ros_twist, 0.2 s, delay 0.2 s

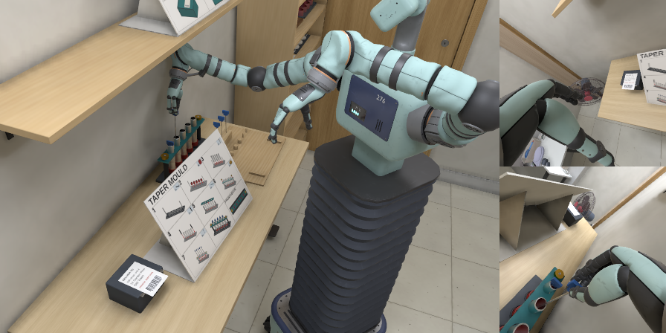R 457 -542 262, 4 3 -100, 76 65 5, 2, tips 12 32 104, 20 46 106, 5 46 105. L 439 113 551, 0 0 -100, -100 0 0, 81, tips 13 10 103, 18 -89 104, 3 -90 105. Base. Camera 949 743 1067, -43 -67 -61, -86 51 5

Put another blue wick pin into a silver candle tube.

right_twist: {linear: {x: 0.002, y: 0.001, z: -0.140}, angular: {x: 0.00, y: 0.00, z: 0.00}}
right_gripper: {position: 0.000}
right_thumb: {thumb_x: 0.000, thumb_y: 0.000, thumb_z: 0.000}
right_index: {index_x: 0.000, index_y: 0.000, index_z: 0.000}
right_middle: {middle_x: 0.000, middle_y: 0.000, middle_z: 0.000}
left_twist: {linear: {x: 0.000, y: 0.000, z: 0.000}, angular: {x: 0.00, y: 0.00, z: 0.00}}
left_gripper: {position: 0.081}
left_thumb: {thumb_x: 0.000, thumb_y: 0.000, thumb_z: 0.000}
left_index: {index_x: 0.000, index_y: 0.000, index_z: 0.000}
left_middle: {middle_x: 0.000, middle_y: 0.000, middle_z: 0.000}
cmd_vel: {linear: {x: 0.000, y: 0.000}, angular: {z: 0.00}}
